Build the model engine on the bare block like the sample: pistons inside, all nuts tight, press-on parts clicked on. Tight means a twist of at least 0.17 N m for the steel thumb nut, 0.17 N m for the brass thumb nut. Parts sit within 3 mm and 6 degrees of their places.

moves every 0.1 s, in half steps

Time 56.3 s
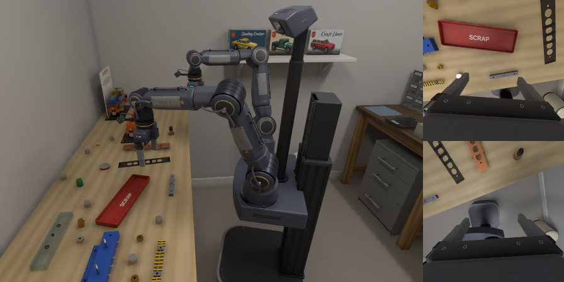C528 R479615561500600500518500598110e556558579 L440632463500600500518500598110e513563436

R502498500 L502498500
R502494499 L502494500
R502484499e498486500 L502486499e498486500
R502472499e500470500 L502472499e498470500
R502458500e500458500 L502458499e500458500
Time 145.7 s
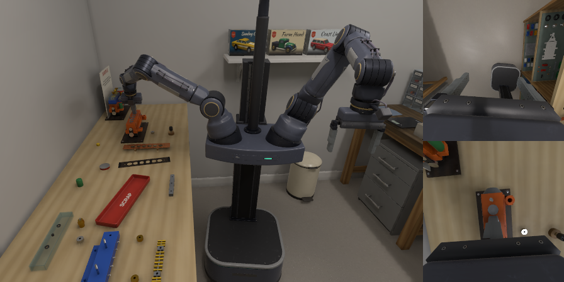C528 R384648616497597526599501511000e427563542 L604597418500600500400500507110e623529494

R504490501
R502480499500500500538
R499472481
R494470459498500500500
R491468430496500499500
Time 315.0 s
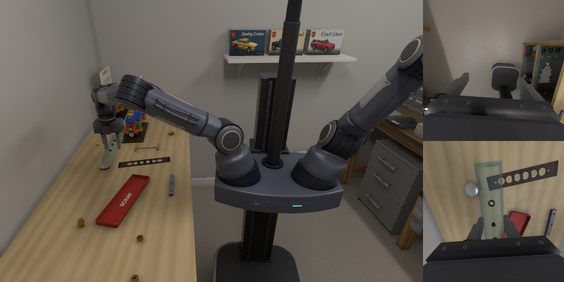C528 R394639498500600500599500511043e442560438 L615597341500600500400500506110e633529417

R527468606e486502563
R527468606e486506566
R527468606e487510569
R526468603e488514571
R527468606e491516578
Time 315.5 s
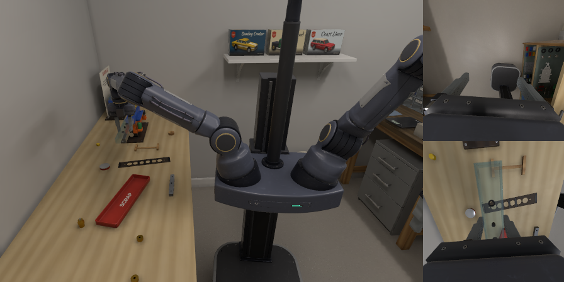C528 R400631525500600500599500511043e439562456 L615597342500600500400500506110e633529417

R527468606e496518583
R527470606e501520587
R527470599e505520586
R523474582e508518574
R518482560e509514556
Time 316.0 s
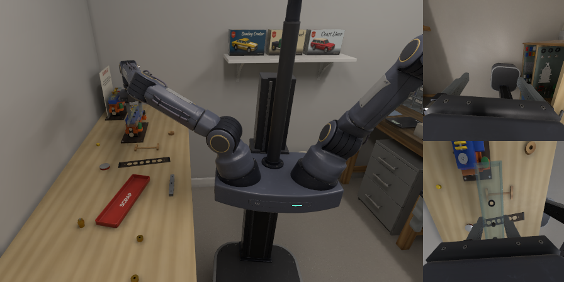C528 R406624550500600500599500511043e439567478 L615597342500600500400500506110e633529417

R509490531e505508530
hold
R502498500
hold
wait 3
R502500499
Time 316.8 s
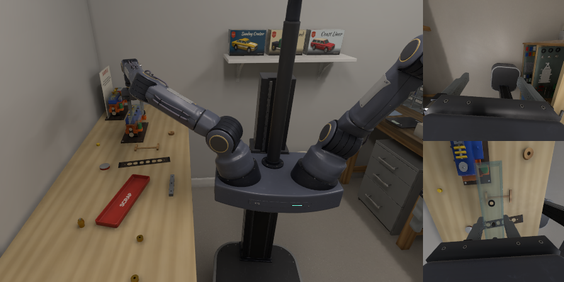C528 R407623552500600500599500511043e440568481 L615597342500600500400500506110e633529417

hold
R502498500
hold
hold
B497499500
B487497500
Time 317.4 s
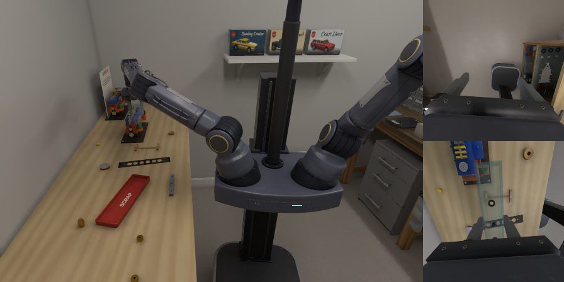C528 R407623552500600500599500511043e439568481 L615597342500600500400500506110e633529417

B473495499
B460492499
B449490499
B443488499
B439487499
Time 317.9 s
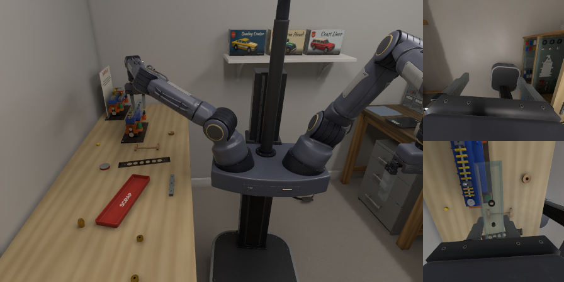C528 R404624574500600500599500511043e436568504 L611597363500600500400500506110e630529439

B439487499
B444489499
B452490498
B461492499
B474495499
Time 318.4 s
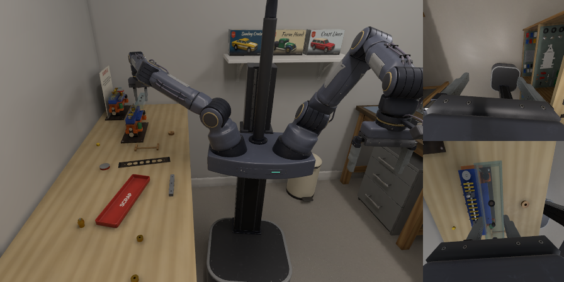C528 R400624605500600500599500510043e432568532 L607597393500600500400500507110e626529466

B488498500
hold
hold
hold
hold
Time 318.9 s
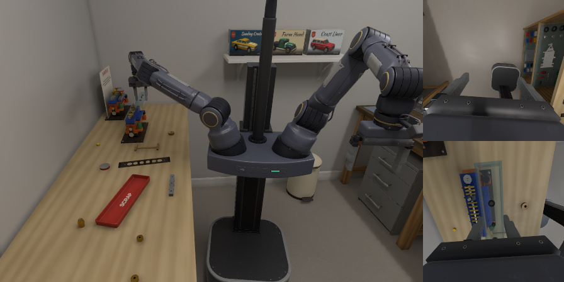C528 R400624606500600500599500510043e432568535 L607597394500600500400500507110e626529469

hold
hold
hold
R476498498
R448498495
R434502494500498500500
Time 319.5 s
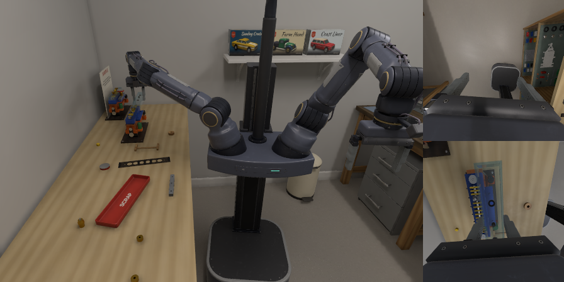C528 R395624606501600500599499510043e432570537 L607597394500600500400500507110e626529469

R435508494
R458522496
R484536498
R498542500
R502538500
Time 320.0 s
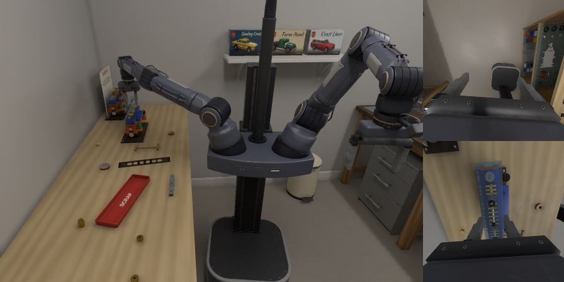C528 R385631605500600500599500511043e431576541 L606597394500600500400500507110e626529469

R502522500
hold
hold
hold
R502504500
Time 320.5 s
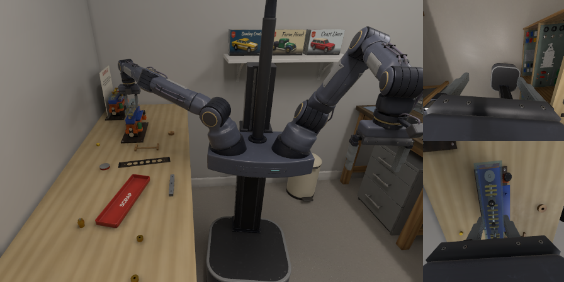C528 R385634605500600500599500511043e430577541 L607597394500600500400500507110e626529469

R502508500
R502512500
R502510500
R502506500
hold
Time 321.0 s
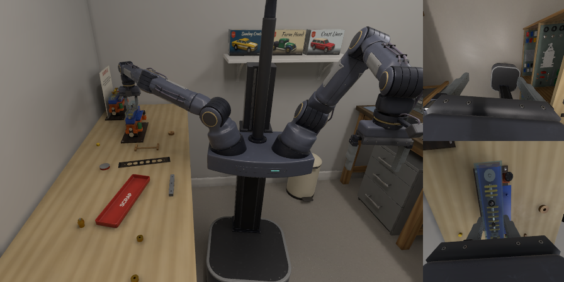C528 R385637605500600500599500511043e430578540 L606597394500600500400500507110e626529469

R502498500
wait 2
R502504500
R502510500
R504514501
R504512501
R502508500
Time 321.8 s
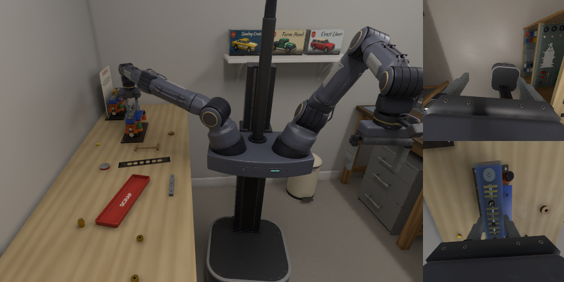C528 R385639605500600500599500511044e429579540 L606597394500600500400500507110e626529469

hold
hold
R500502498
R499500496
R497498495
